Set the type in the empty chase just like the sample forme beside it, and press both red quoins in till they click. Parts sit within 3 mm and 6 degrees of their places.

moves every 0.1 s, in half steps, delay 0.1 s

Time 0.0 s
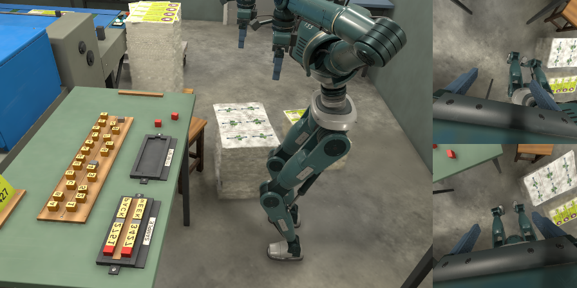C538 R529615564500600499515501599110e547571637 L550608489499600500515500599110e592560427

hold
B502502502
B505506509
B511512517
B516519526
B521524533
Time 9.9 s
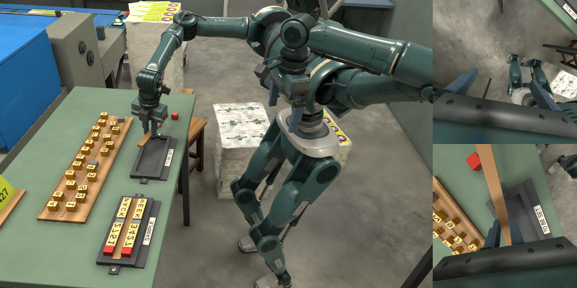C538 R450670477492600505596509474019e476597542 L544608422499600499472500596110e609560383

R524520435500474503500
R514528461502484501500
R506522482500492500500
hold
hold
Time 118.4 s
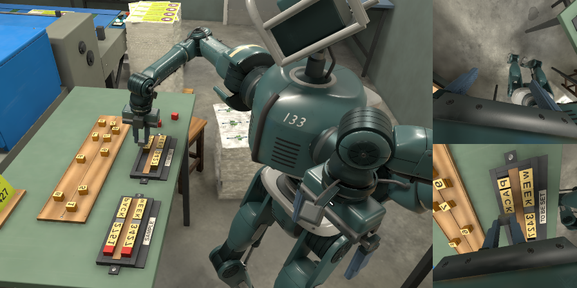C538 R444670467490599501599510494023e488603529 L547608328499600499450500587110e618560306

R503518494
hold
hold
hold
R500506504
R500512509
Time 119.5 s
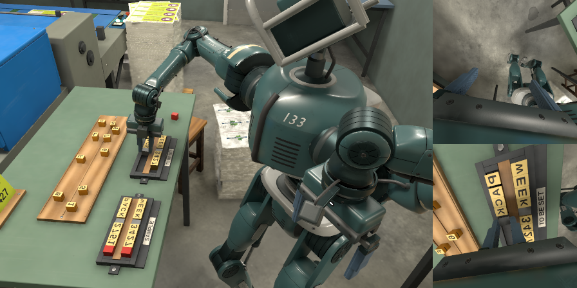C538 R445676467493600501600507493023e487602529 L547608328499600499450500587110e618560306

R499508503499500494500
R500504500
hold
hold
R500502500500500500510
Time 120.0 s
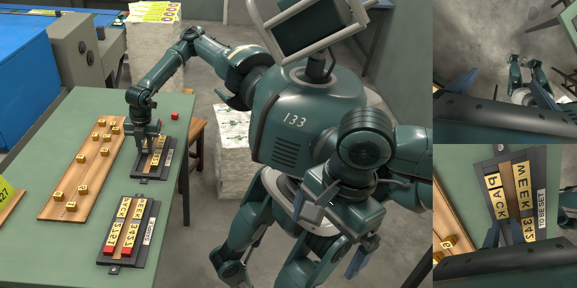C538 R445678468500600500600500493023e485602528 L547608328499600499450500587110e618560306

R500502500500500500508
hold
hold
R500496500
R496474502500502500500
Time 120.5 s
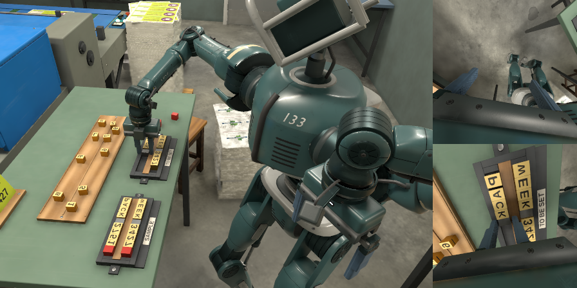C538 R445678468500600500600500493031e485602528 L547608328499600499450500587110e618560306

R490454507500508500513
R470460529500530500500
R448476551500554500500e514510504
R437490561500566500500
R435496562502568499500
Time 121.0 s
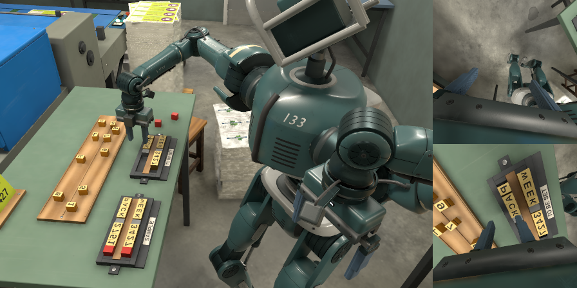C538 R435670477500600500592500460044e488603529 L547608328499600499450500587110e618560306

R436500563503566501500
R435500562501566502500
R434500563501566502500
R434498563501566502500
R435498562501566502500
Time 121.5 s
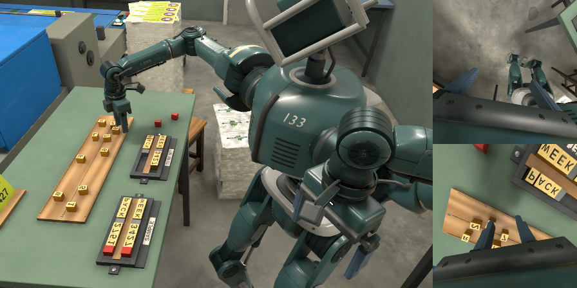C538 R419670492500600500556500417044e485602528 L547608328499600499450500587110e618560306

R441500559503564501500
R453508548503550501500
R466514534501536502500
R483512518500518500500
R494504506
